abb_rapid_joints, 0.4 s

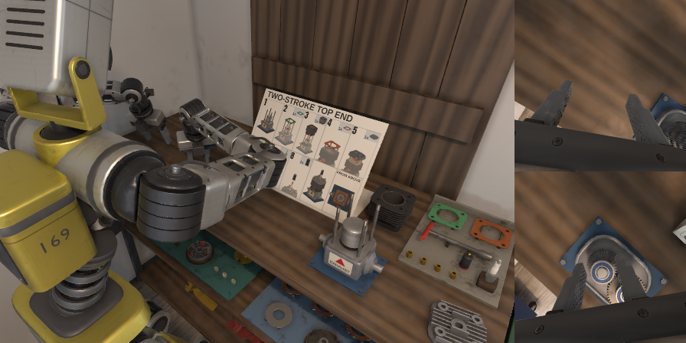R joints 70 -2 -79 80 -122 80 30, 452 137 96, 23 26 -94, 76 -65 0, 38. L joints 69 70 -75 114 -116 77 60, 457 331 113, 33 9 -94, 26 -97 0, 70. Torso joints 408. Base. Camera -189 -546 679, 67 48 -57, 57 -82 -1
T_ROB_R: MoveAbsJ [70.1,-1.6,-79.4,80.4,-121.8,79.6,29.8], vmax, fine, tool0;
T_ROB_R: g_MoveTo 38.2;
T_ROB_L: MoveAbsJ [68.7,70.0,-75.4,113.9,-116.1,77.3,60.4], vmax, fine, tool0;
T_ROB_L: g_MoveTo 70.0;
Set_torso [408.3];
Set_base [0.0,0.0,0.0];

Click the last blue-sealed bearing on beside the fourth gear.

T_ROB_R: MoveAbsJ [69.1,-0.8,-80.1,81.4,-122.6,78.8,30.2], vmax, fine, tool0;
T_ROB_L: MoveAbsJ [68.6,70.0,-75.4,113.9,-116.1,77.3,60.5], vmax, fine, tool0;
Set_base [0.0,-0.1,0.0];
